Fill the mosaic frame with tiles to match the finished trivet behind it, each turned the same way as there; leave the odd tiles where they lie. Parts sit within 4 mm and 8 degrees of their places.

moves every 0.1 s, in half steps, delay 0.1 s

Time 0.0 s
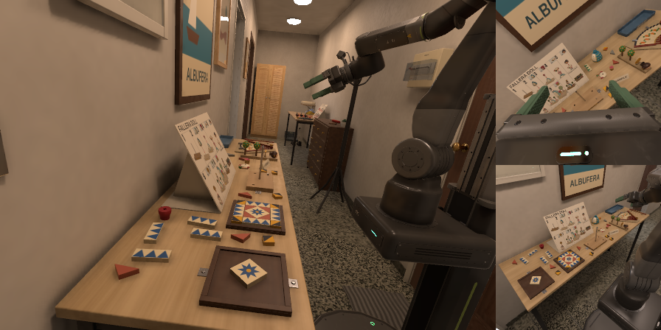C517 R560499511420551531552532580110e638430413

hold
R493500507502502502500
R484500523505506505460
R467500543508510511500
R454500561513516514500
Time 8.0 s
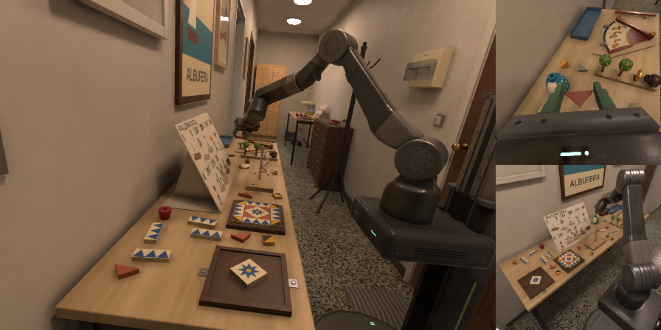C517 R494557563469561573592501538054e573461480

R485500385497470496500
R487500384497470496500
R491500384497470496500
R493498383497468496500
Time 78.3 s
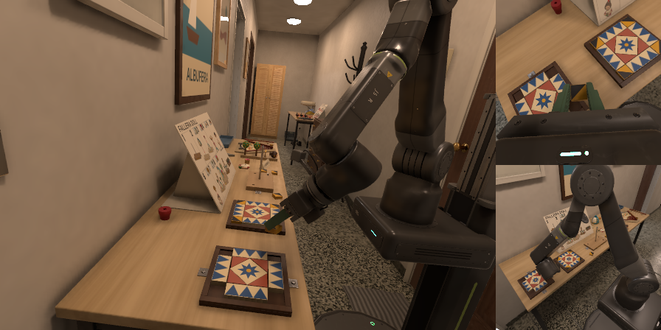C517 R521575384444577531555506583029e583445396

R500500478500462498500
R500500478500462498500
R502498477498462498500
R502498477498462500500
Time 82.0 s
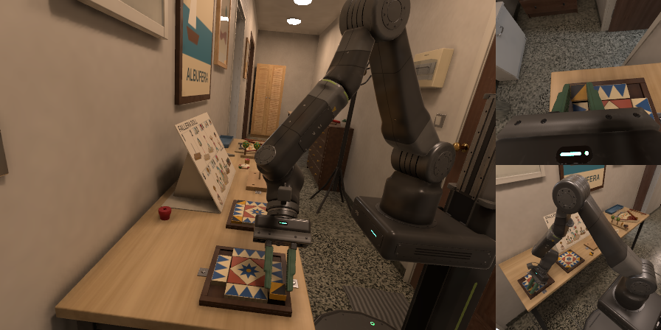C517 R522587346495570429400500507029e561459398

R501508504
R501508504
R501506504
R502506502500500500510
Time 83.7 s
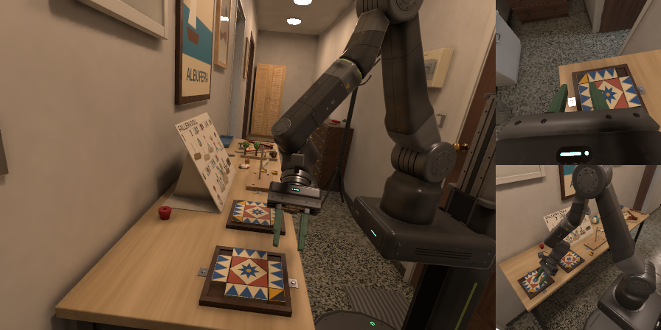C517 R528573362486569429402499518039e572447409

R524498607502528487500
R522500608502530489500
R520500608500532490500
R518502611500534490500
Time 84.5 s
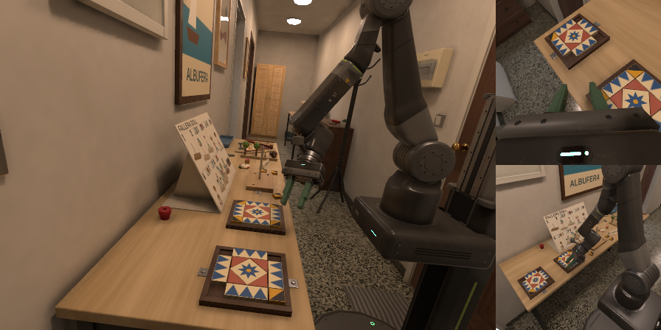C517 R537573412463572441424513564039e583440438

R508502610499538496500
R506502609500538498500
R504500611500538498500
R502500613500536500500
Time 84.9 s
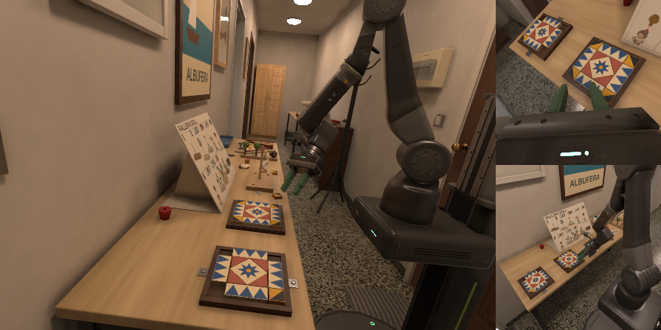C517 R538573433451572451442516580039e586439447

R501500614502536502500
R499500614502534502500
R497500614502532502500
R495500615503528504500
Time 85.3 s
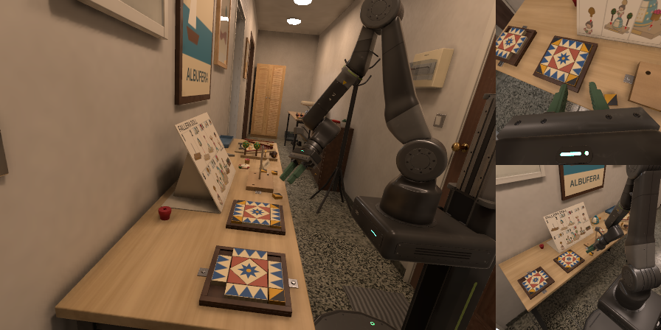C517 R539573458440572465464515592039e591440457

R492500613505526505500
R490500612505524505500
R490500612505522505500
R488500612507522507500
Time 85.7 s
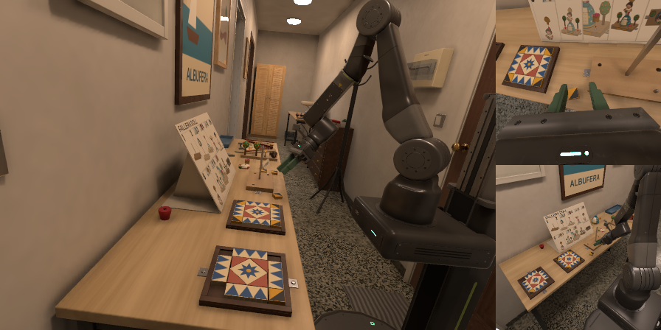C517 R538573482432570479482512598039e594442467

R486500610509520506500
R484498611509516506500
R484498611507514507500
R481498609509514506500
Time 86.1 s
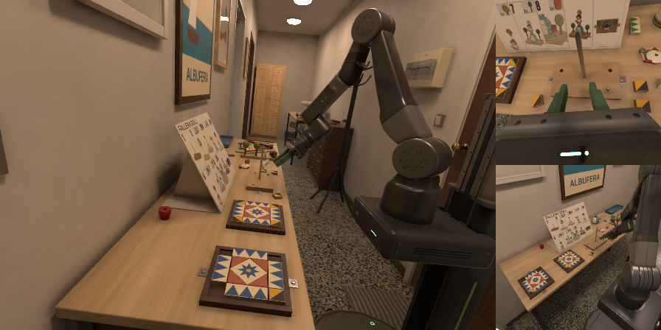C517 R534573510426567493496505600039e596447479

R479502608509512506500
R478506604509512506500
R479518597507510507500
R479530585505508505500
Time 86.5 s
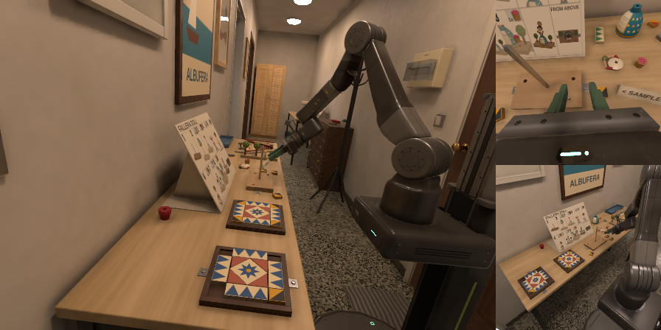C517 R531574531424564502503500600039e595452487

R481544562
R486548537500502500500
R493542518498502498500
R499530504
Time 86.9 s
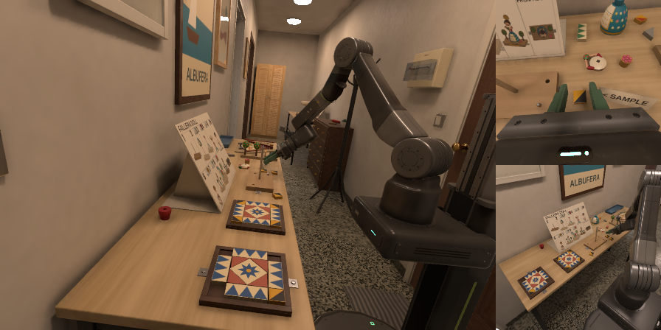C517 R527584543423564504505500600039e592463497

R500516498
hold
hold
R502498498
hold
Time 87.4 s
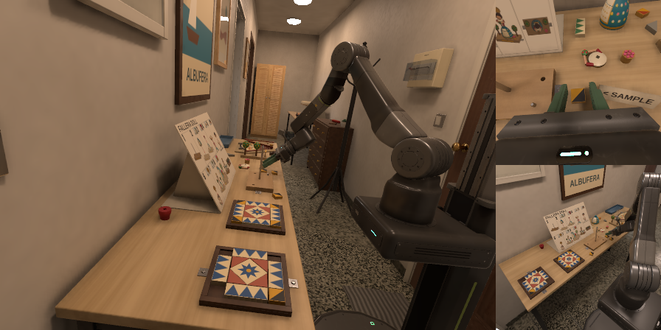C517 R527587543423564505506500600039e590466500

hold
R501498496
R501498494
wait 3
R502508498
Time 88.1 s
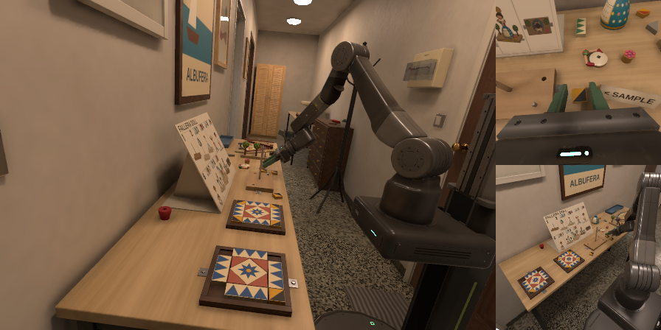C517 R527587543423564505506500600039e590466500

R499516496
R499520496
R502518498
R502512498
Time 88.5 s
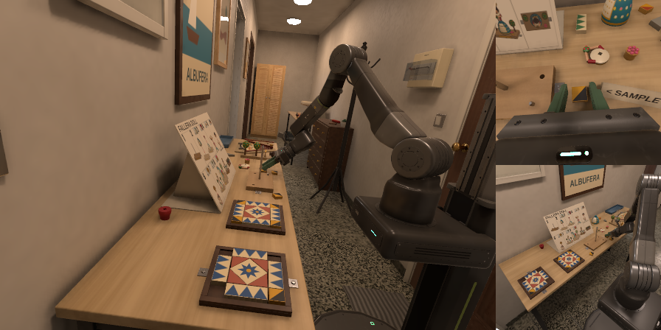C517 R527591542423564505506500600039e589468501

R502506498
hold
hold
R500498498500500500461
hold
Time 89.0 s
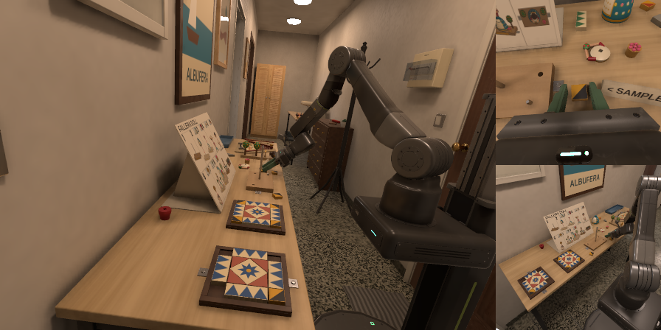C517 R527592542423564505506500600039e589469502

hold
R502500500
hold
hold
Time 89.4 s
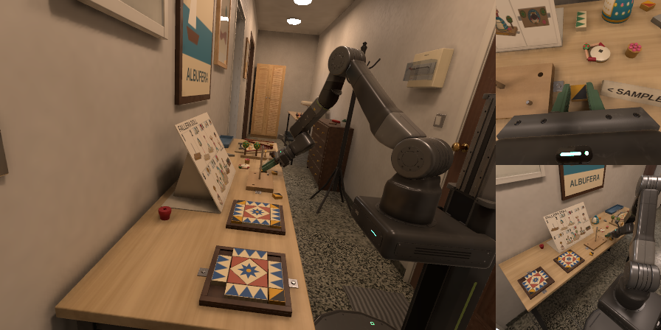C517 R527592542423564505506500600029e589469502

R502500498
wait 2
R502480498
R505458495502500500500
R511434484504500501500
R521422468505498503500
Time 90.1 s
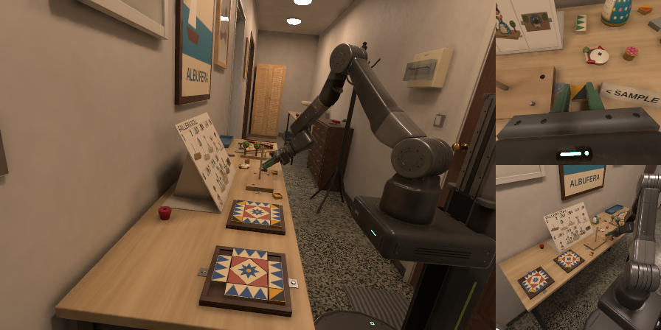C517 R527588542423564505506500600029e590466500

R530424444502496502500
R539436422498494500500
R539458403493492497500
R537476394491490496500
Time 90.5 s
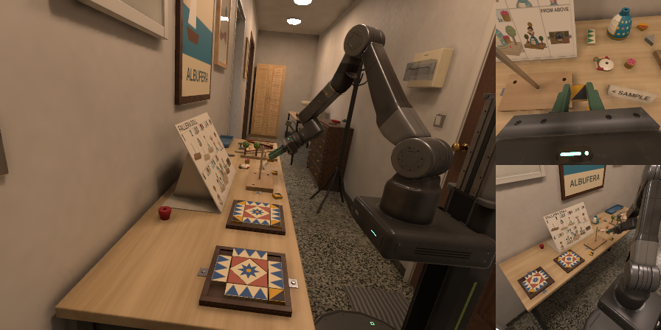C517 R533573531423563504504498600029e597452488

R534490388489486494500
R532498384489484494500
R527500383489482494500
R523500382488480492500
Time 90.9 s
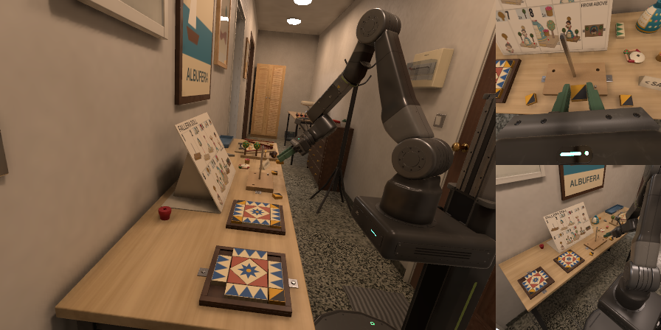C517 R540570507425566493495505600029e600444477

R519500381489478494500
R515500379491474494500
R508500379491470494500
R502500378491468496500
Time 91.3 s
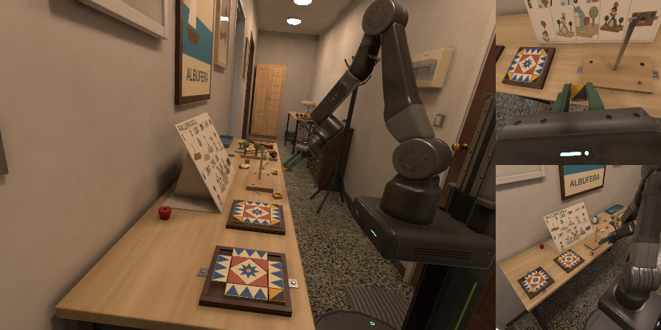C517 R544570482431568476480513597029e600441468

R496500379493466497500
R491500382495462497500
R486500389496460499500
R483500393496460501500
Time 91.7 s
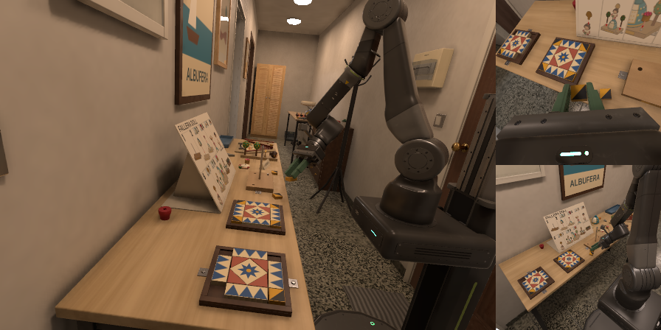C517 R543570456441569457457518588029e594439459

R477498398498460502500
R474498401499460504500
R470500404499462504500
R465500407501462506500
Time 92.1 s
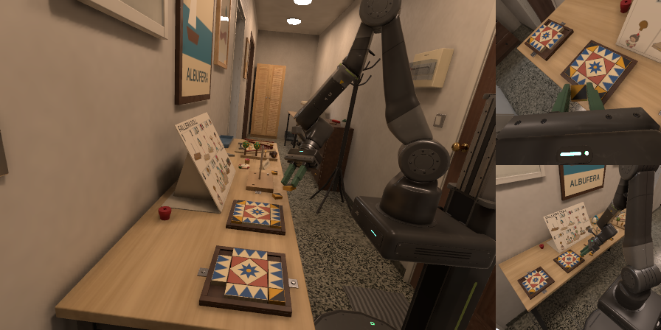C517 R538570434456568441433519571029e586440451

R459498408501462508500
R456498406499462508500
R450498405500462510500
R444498405500464512500
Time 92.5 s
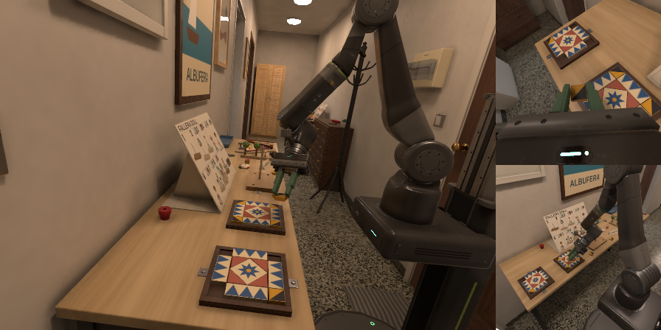C517 R529570414471566431414515549029e577443441

R440498407501466514500
R437500410501470514500
R433504413499472514500
R432510417499474514500
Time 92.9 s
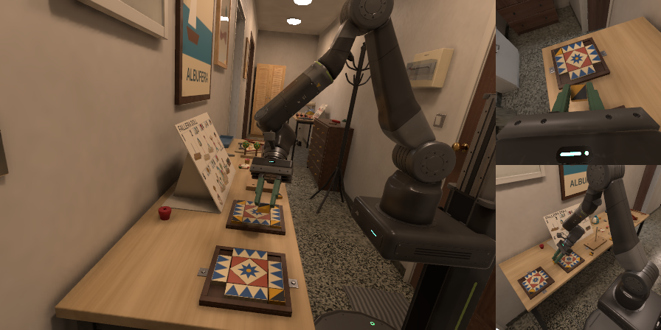C517 R515570395484565426404506526029e568448430

R432526429498478511500
R436540441499484506500
R452550460498490502500
R470554479500496500500
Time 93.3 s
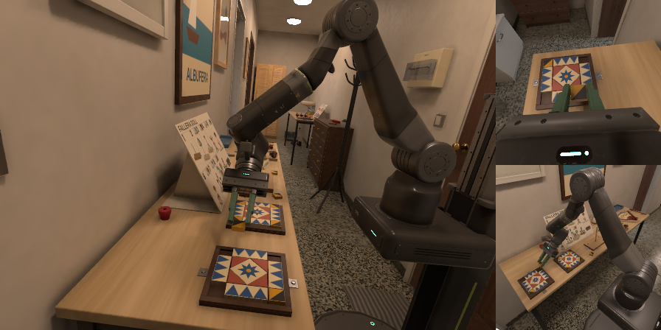C517 R500575379493564423400499509029e556458421

R485546495
R494534501500500498500
R500518502
hold
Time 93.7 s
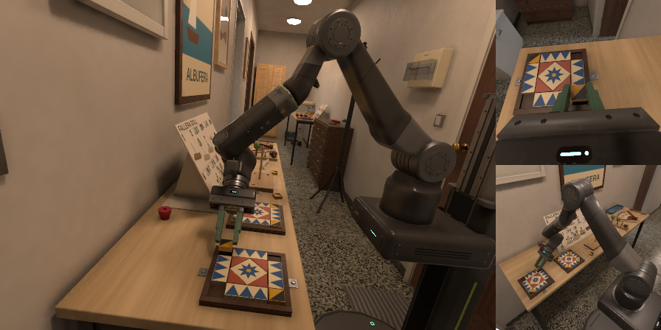C517 R496585376495564423400500506029e548467419

hold
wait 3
R500498502
R501498504
hold
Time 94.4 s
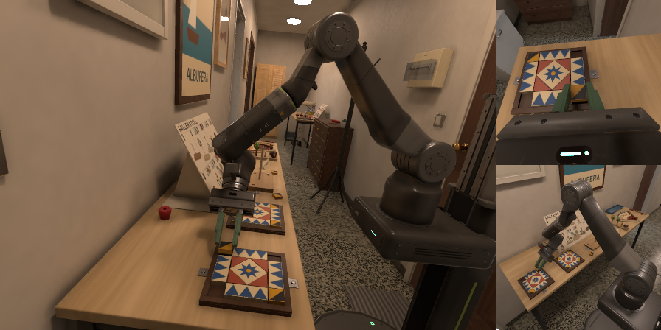C517 R496586376495564423400500506029e547468419

hold
hold
R502502500
R504506501500500502500
R504508499
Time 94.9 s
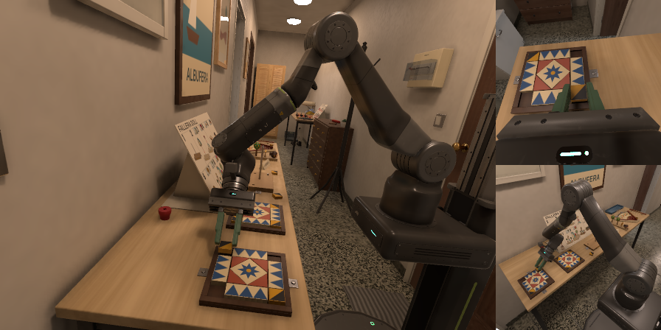C517 R496587376495564423400500506029e547468419

R504508499
R504508499
R502506502500500500510
hold
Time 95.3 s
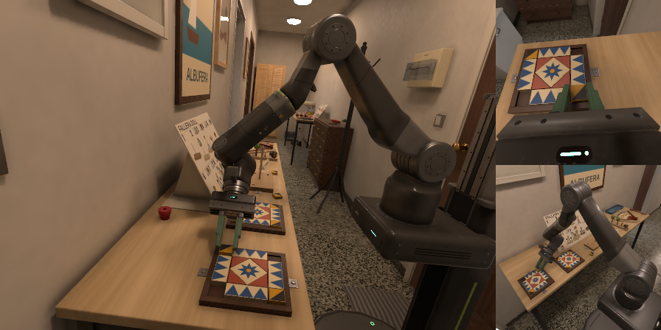C517 R496589376495564423400499506029e546469419

R502500500
hold
hold
hold
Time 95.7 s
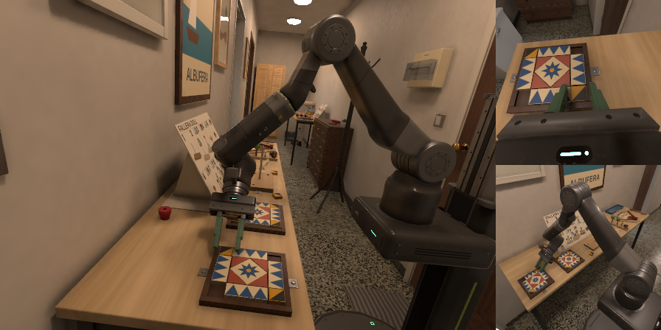C517 R496589376495564423400499506039e546469419

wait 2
R502480502
R505460505500502502506
R515442518501504504500
R527436534501508504500
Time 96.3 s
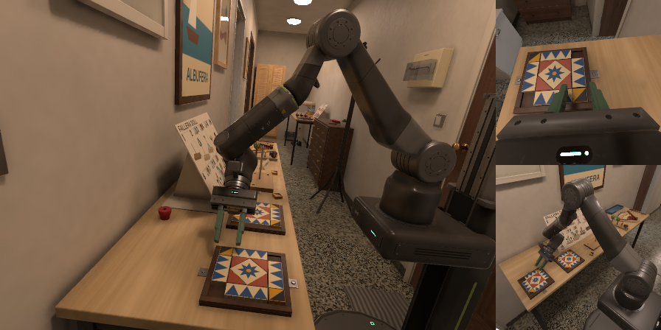C517 R497584377493564423400499508039e548466420

R539444558500516500500
R549458578501522496500
R551476590501524492500
R551490592500526488500
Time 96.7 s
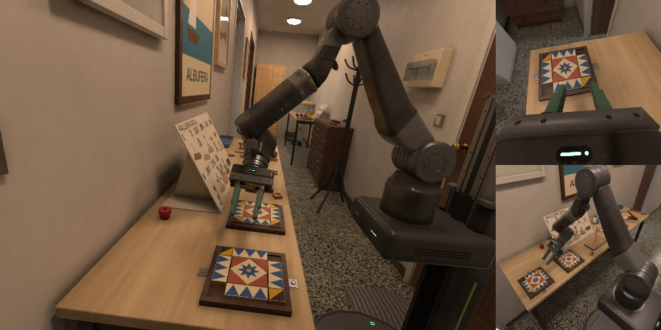C517 R506573390484565425402499521045e560454426

R548498595502530487500
R546500597502532489500
R547500599500532490500
R545500600500532490500
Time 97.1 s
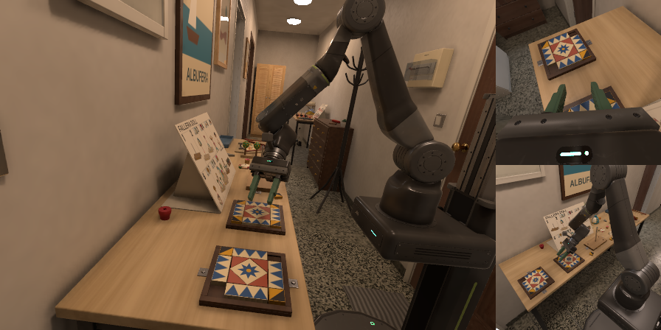C517 R516573411473566430410507542045e568448437

R540500598501534492500
R538500599501536492500
R535500601501538494500
R535500601501536496500
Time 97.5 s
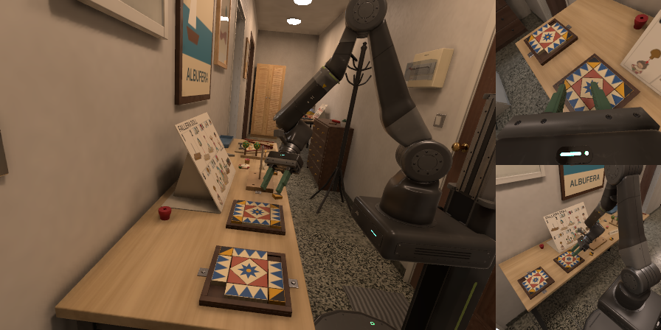C517 R526573436458568440427513567045e578444451

R531500604501536496500
R529500604504536497500
R527500605504536497500
R526500607504536499500
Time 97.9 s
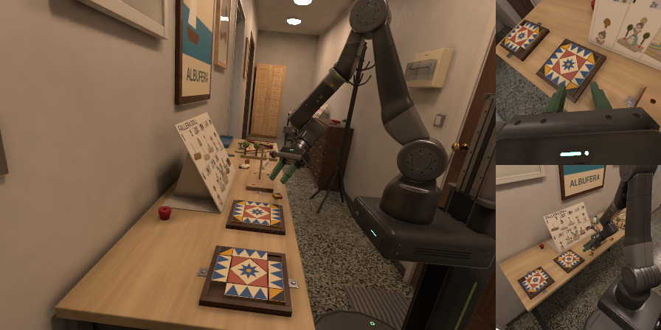C517 R532573456446570453445514582045e585443459

R522500610504536501500
R520500610504534501500
R518500611506532501500
R514500611507530503500
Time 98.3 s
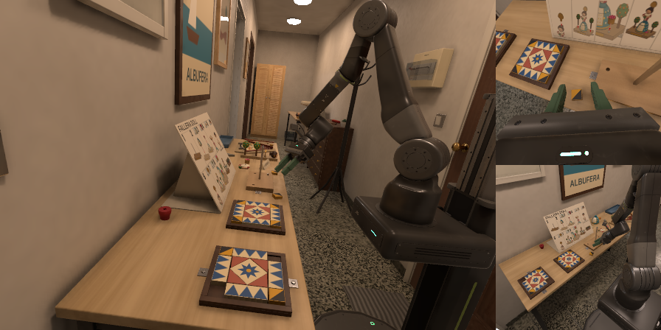C517 R537573480436570470468512594045e592443468

R512498610507528503500
R510498610509526502500
R508500610511524504500
R506500611511524504500
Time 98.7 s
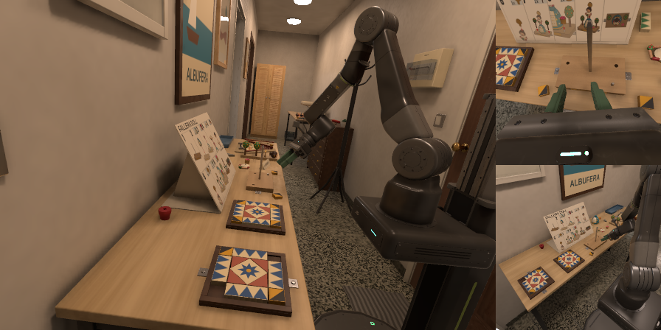C517 R540573504430570487488506599045e597445476

R504502611509522504500
R501506608509520502500
R498518600509516502500
R493532587506514501500
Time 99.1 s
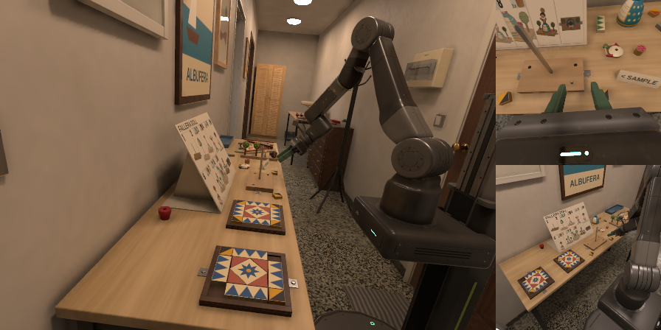C517 R541574528427569502503500600045e600449485

R493544564502510500500
R495548538498506498500
R497542517
R499530504498500498500
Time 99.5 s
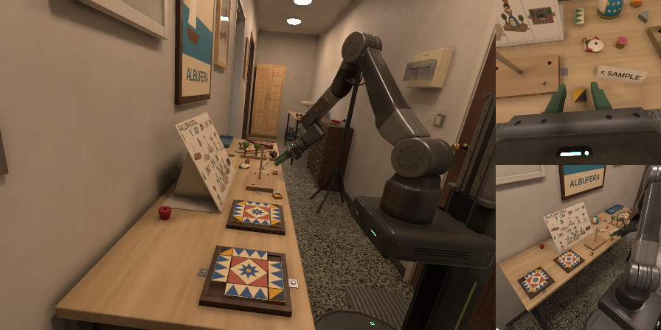C517 R540584541428569507509500600045e597458495

R500516500
hold
hold
hold
hold
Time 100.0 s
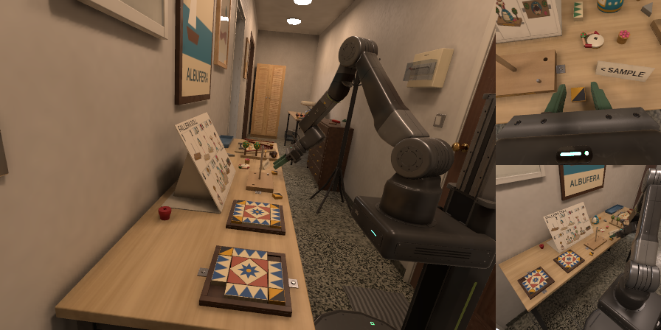C517 R540587541428569506509500600045e596461498

hold
R501498496
R501498494
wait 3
R500508498
